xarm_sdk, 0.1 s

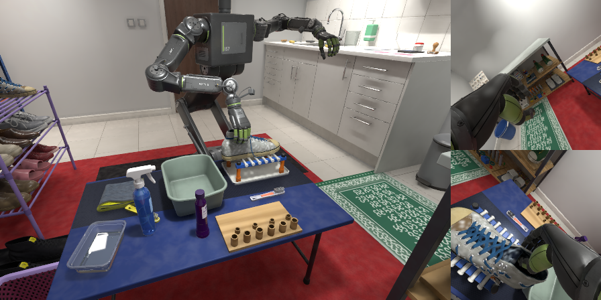R 430 -218 203, -18 5 -98, 97 -15 -19, 21, tips 15 29 124, 21 65 125, 4 65 125, -12 64 121, -28 65 110. L 394 413 500, 36 -14 -92, -85 35 -39, 30, tips 15 -24 124, 21 -69 126, 4 -70 125, -13 -71 121, -27 -72 110. Base. Camera 1112 -828 631, -70 54 -47, 61 79 0
right.set_servo_cartesian([430.1, -217.7, 203.4, -169.0, -1.4, 80.9])
right.set_gripper_position(183)
right.move_thumb(14.8, 28.9, 124.1)
right.move_index(20.7, 64.6, 124.8)
right.move_middle(3.5, 64.5, 124.9)
right.move_ring(-11.9, 63.7, 121.4)
right.move_little(-27.6, 65.4, 109.6)
left.set_servo_cartesian([393.9, 413.2, 500.3, -157.1, 0.4, -112.0])
left.set_gripper_position(269)
left.move_thumb(15.3, -24.4, 124.2)
left.move_index(21.0, -69.5, 125.6)
left.move_middle(4.0, -70.1, 125.5)
left.move_ring(-12.6, -70.7, 121.3)
left.move_little(-27.3, -72.3, 109.5)
base.move(0.0, 0.0, 0.0)

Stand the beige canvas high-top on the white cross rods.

right.set_servo_cartesian([432.1, -218.4, 219.0, -169.1, -1.4, 80.9])
right.move_thumb(14.8, 29.2, 124.1)
right.move_index(20.7, 64.4, 124.8)
right.move_middle(3.5, 65.1, 125.0)
right.move_ring(-12.8, 64.3, 121.7)
right.move_little(-27.1, 66.8, 109.6)
left.set_servo_cartesian([393.9, 413.1, 500.3, -157.2, 0.4, -112.0])
left.set_gripper_position(271)
left.move_thumb(15.4, -24.2, 124.3)
left.move_index(21.0, -69.7, 125.6)
left.move_middle(4.0, -70.2, 125.5)
left.move_little(-27.4, -72.4, 109.5)
base.move(0.1, -0.1, 0.0)
